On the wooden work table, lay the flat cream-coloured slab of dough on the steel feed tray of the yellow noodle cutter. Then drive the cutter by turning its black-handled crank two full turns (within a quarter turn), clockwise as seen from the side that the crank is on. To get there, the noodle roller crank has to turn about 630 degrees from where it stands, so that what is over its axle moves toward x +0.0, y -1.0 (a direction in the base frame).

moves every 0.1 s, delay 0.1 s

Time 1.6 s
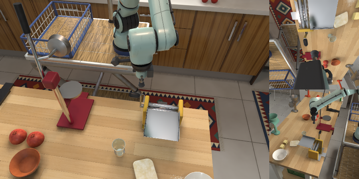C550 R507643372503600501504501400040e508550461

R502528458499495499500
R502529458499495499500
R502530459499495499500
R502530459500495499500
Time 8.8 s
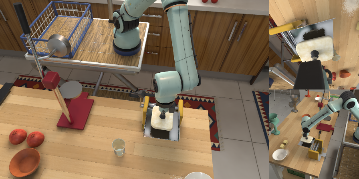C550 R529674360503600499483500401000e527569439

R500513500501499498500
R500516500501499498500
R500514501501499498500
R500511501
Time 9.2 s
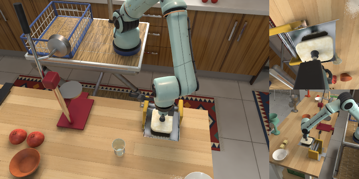C550 R529680360506600501485502401000e526572436

R500510502
R499507502
R499505501500500500530
hold
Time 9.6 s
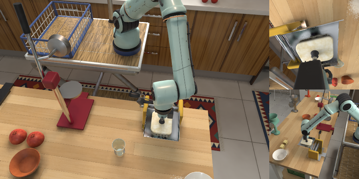C550 R529684360507600501485502401000e526574434

R500501502
hold
hold
hold
hold
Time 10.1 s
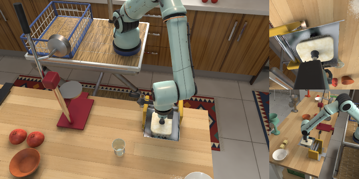C550 R529684360506600502485503401040e526574434

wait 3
R496493506
R492484511500501500500
R487477517501504497500
R483475522502507493500
R481477523503510490500
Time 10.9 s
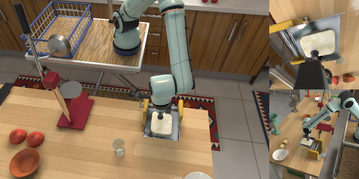C550 R526678364508600502482504402040e523569438

R482481523503512488500
R484484522503512488500
R484486521504512488500
R485488519504512488500
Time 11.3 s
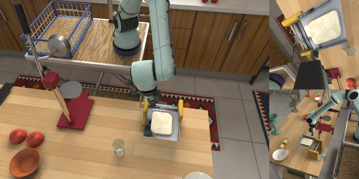C550 R519669373526597503467512406040e511559445

R485489519504513488500
R485489520504512488500
R485490519503512488500
R484492520504512488500
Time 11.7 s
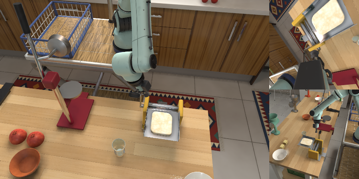C550 R512664382543590502453524415040e501554450

R483493521504512488500
R483496522504512488500
R482502523503512489500
R483513522503512489500
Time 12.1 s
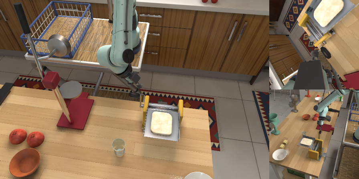C550 R505661391559581496443538427040e493551455

R486524519503511489500e488514472
R491529513502507493500
R495528506501503497500
R498522503
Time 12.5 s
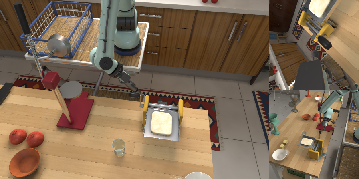C550 R499670398569572489439549438040e487554449

R499516502
R500508501
R499503501
hold
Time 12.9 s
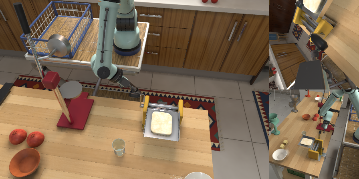C550 R499677398570571489439550438040e486558442

hold
R499497495
R499495488
R498495482
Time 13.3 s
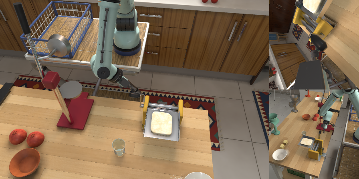C550 R499677397569571489439550438040e486559442

R497496477
R497501472
R497508468
R497515468
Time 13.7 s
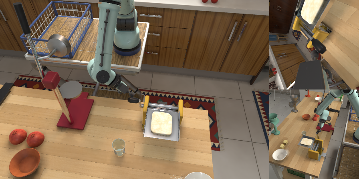C550 R498675387569571489439550438040e486561438

R496521471
R497527476
R497531481
R497535488
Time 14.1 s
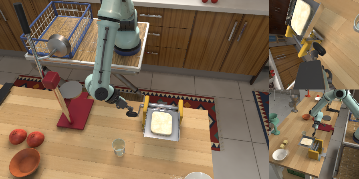C550 R496686372570571489439550438040e485574424

R498537496
R499537505
R500536513
R501532521
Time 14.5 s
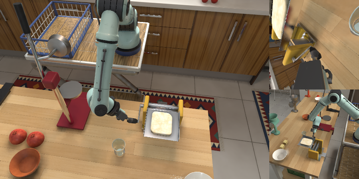C550 R496700370570571489439550438040e483583416

R501527528
R502520532
R502515536
R503509540
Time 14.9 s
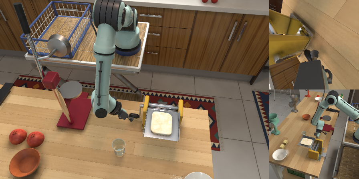C550 R497712381570571489439550438040e479589413

R503503541
R503494538
R503486536
R502477530
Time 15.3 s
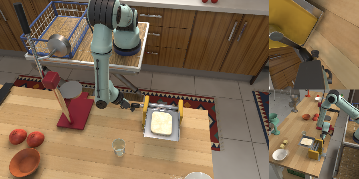C550 R498714398569571489439550438040e475587415

R502470523
R502466515
R501466508
R500465500
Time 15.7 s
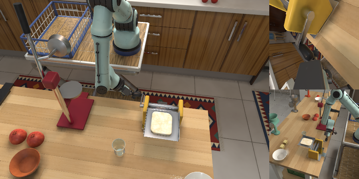C550 R500701408569571489439550438040e476574425

R500464493
R499465487
R499467482
R498472476
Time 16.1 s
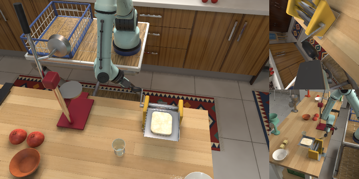C550 R499685405569571489439550438040e482562438

R497478471
R497487468
R497495466
R497504465
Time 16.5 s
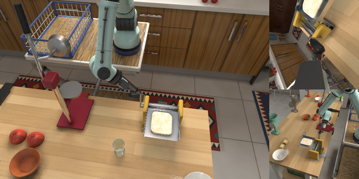C550 R498675393569571489439550438040e484559441

R496512466
R496520470
R497525474
R497530479
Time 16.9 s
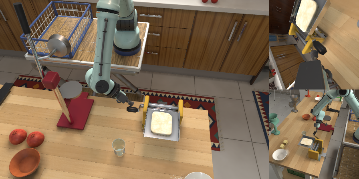C550 R497680377569571489439550438040e484567431

R497534485
R497537493
R498537501
R500536510
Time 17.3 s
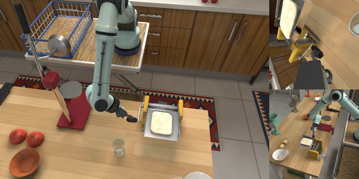C550 R496695370570571489439550438040e482579420

R501534517
R500529525
R502523531
R502517535e495512493
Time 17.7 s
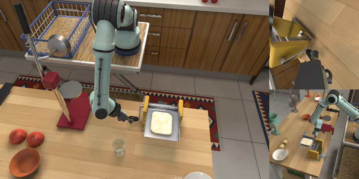C550 R496709376570571489439550438040e478587414

R502512538
R503505540
R503498541
R503489537
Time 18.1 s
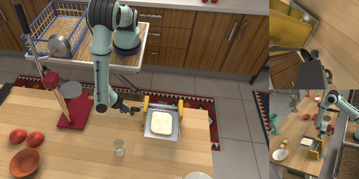C550 R498715392569571489439550438040e474588414

R503481532
R502473525
R502467519
R501466511
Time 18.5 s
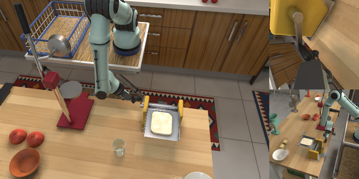C550 R499707406569571489439550438040e473579421

R500468504
R500472498
R500476495
R500481494
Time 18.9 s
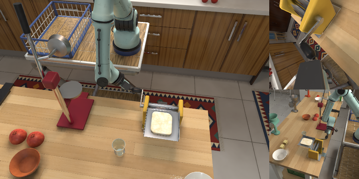C550 R500692408569571489439550438040e478567432

R500486495
R499493497
hold
hold
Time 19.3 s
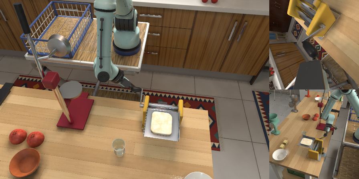C550 R500686406569571489439550438040e480562437

hold
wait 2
R500501501
hold
R499501501
